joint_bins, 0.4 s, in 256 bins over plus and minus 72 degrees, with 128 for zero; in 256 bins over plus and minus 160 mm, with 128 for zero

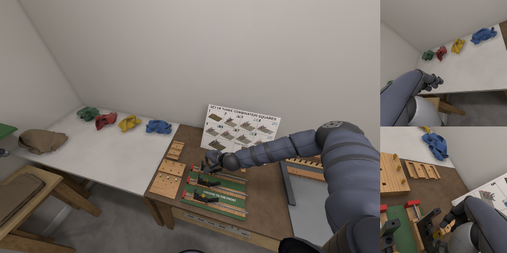R joints 77 51 -123 108 10 -43 96, 503 -219 87, 7 1 -100, 98 18 7, 10, tips 15 29 124, 15 65 126, 7 43 74, -10 40 66, -21 39 60. L joints 103 97 -68 133 91 -86 37, 371 370 479, 0 0 -100, -100 0 0, 96, tips 15 12 123, 21 -106 124, 4 -106 125, -13 -107 122, -28 -104 102. Torso joints 891. Base. Camera 130 -20 747, 72 -18 -68, -24 -97 0

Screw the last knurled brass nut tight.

152 117 96 100 128 214 84 27 128 128 128 128 128 128 128 128 128 128 128 128 128 128 128 128 128 128 128 128 128 128 255 128 128 128 128 128 128 128 128 128 128 128 128 128 128 128 128 128 128 128
